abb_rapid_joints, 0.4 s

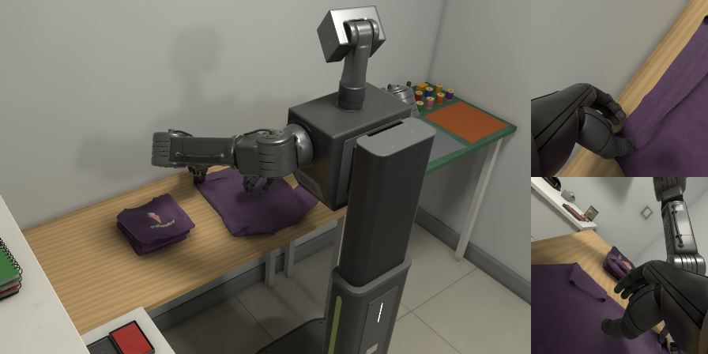R joints 57 38 -100 109 86 -11 -34, 364 48 72, 4 44 -90, 8 90 44, 39, tips 12 14 104, 18 65 105, 3 65 105, -10 66 102, -23 67 92. L joints 76 33 -117 84 19 -29 85, 590 116 24, 13 -5 -99, -92 36 -14, 27, tips 12 -19 104, 18 -60 105, 3 -59 106, -10 -60 103, -23 -62 92. Torso joints 761. Base. Camera -788 903 1181, 64 -49 -59, -59 -81 3
T_ROB_R: MoveAbsJ [57.2,38.3,-100.0,108.9,86.0,-10.5,-34.4], vmax, fine, tool0;
T_ROB_R: g_MoveTo 38.8;
T_ROB_R: Set_thumb [12.2,13.8,104.2];
T_ROB_R: Set_index [17.9,65.1,105.3];
T_ROB_R: Set_middle [3.4,65.3,105.1];
T_ROB_R: Set_ring [-10.3,65.5,102.0];
T_ROB_R: Set_little [-23.2,67.4,92.2];
T_ROB_L: MoveAbsJ [75.7,32.7,-117.4,84.1,19.0,-29.1,84.7], vmax, fine, tool0;
T_ROB_L: g_MoveTo 27.5;
T_ROB_L: Set_thumb [12.3,-19.4,104.3];
T_ROB_L: Set_index [17.5,-59.6,105.2];
T_ROB_L: Set_middle [3.4,-59.4,105.6];
T_ROB_L: Set_ring [-10.4,-60.0,102.5];
T_ROB_L: Set_little [-22.9,-61.6,92.1];
Set_torso [761.0];
Set_base [0.0,0.0,0.0];

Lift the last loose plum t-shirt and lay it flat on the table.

T_ROB_R: MoveAbsJ [57.2,38.3,-100.0,108.9,86.2,-10.5,-34.6], vmax, fine, tool0;
T_ROB_R: g_MoveTo 38.9;
T_ROB_R: Set_thumb [12.4,14.2,104.2];
T_ROB_R: Set_index [17.9,64.8,105.3];
T_ROB_R: Set_middle [3.5,65.1,105.0];
T_ROB_R: Set_ring [-10.3,65.3,102.1];
T_ROB_R: Set_little [-23.1,66.7,92.1];
T_ROB_L: MoveAbsJ [73.8,30.2,-115.6,78.3,14.3,-20.8,83.1], vmax, fine, tool0;
T_ROB_L: g_MoveTo 27.9;
T_ROB_L: Set_thumb [12.4,-19.1,104.4];
T_ROB_L: Set_index [17.5,-59.8,105.2];
T_ROB_L: Set_middle [3.4,-59.5,105.5];
T_ROB_L: Set_ring [-10.3,-60.2,102.5];
T_ROB_L: Set_little [-23.0,-61.8,92.1];
Set_base [0.3,0.0,0.0];
